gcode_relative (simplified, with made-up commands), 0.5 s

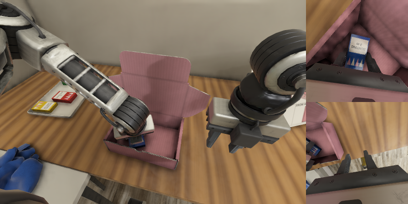R 295 -103 147, 0 0 -100, -3 -100 0, 40. L 339 140 23, 30 17 -94, 47 -88 0, 54. Base. Head 14 45. Camera 119 20 431, 69 17 -71, 24 -97 0

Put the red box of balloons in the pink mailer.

T2 G91 G1 X0.2 Y-0.4 Z5.2 A0.1 B-0.3 C0.0 S65.0
